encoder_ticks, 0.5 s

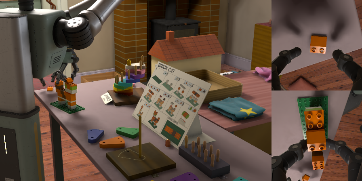R joints 118 14 -111 135 -58 10 56, 312 -27 165, -4 4 -100, -90 44 5, 25, tips 0 -22 144, 23 78 145, 0 20 146, -23 78 145. L joints 95 43 -116 99 -64 2 75, 528 232 46, 2 -7 -100, -32 94 -7, 54, tips 0 37 145, 23 -103 129, 0 -35 146, -23 -102 129. Torso joints 717. Base. Camera -1373 -1054 757, 88 34 -32, 36 -93 -1
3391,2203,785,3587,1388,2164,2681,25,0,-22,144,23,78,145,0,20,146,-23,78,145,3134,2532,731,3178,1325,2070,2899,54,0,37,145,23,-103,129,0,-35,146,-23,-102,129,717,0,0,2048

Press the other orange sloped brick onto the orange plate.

3367,2194,766,3577,1391,2135,2671,10,0,3,134,23,78,145,0,-16,127,-23,77,145,3134,2531,731,3176,1325,2071,2897,54,0,37,145,23,-103,128,0,-35,146,-23,-102,129,717,0,0,2048
